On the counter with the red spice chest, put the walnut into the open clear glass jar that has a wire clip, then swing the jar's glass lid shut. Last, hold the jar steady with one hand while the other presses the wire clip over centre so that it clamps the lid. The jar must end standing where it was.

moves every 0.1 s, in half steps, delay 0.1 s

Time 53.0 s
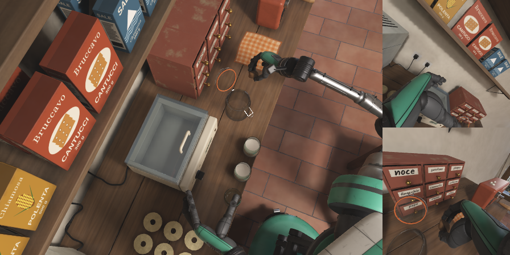C568 R530787410454589493476495597023t515527624i524566626m506565625r490543556l478542551e631766350 L491722289509517598600496491096t515512623i521394624m504394625r487393622l472396602e493787201

R473482437521514474500
R457494437521514474500
R447504439518514478500
R444512447517512480500
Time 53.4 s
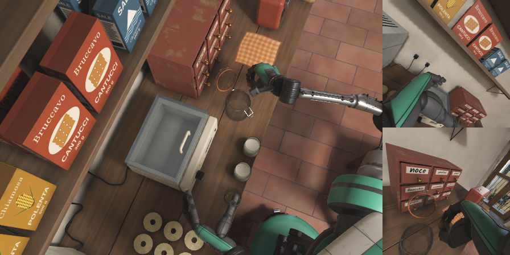C568 R525784398471595512485483597023t515527624i524566626m506565625r490543556l478542551e628760354 L491722289509517598600496491096t515512623i521394624m504394625r487393622l472396602e493787201

R443522457514510484500
R455522469510508488500
R479512486
hold
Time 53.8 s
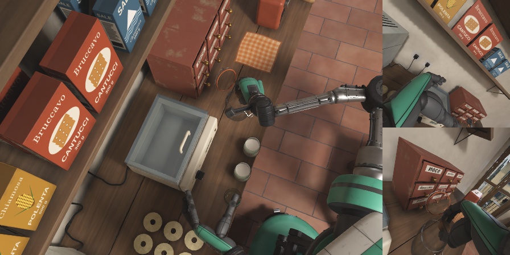C568 R514788390483596522489475596023t515527624i524566626m506565625r490543556l478542551e612741363 L490722289509517598600496492096t515512623i521394624m504394625r487393622l472396602e493787201

R503498501
hold
R496510502
R494530505
